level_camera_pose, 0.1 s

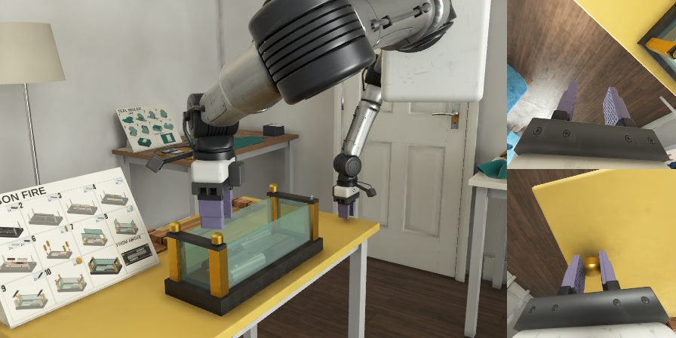R 310 540 1585, 0 100 0, -61 0 -79, 26. L -69 263 776, 0 100 0, 21 0 98, 44. Base. Camera 1369, -1 23 97, 100 3 0
R578635646500600500439500421026 L483566444500600500521500598044 B500500500

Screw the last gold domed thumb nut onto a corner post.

R574625641500600500439500421000 L478569455500600500497500600047
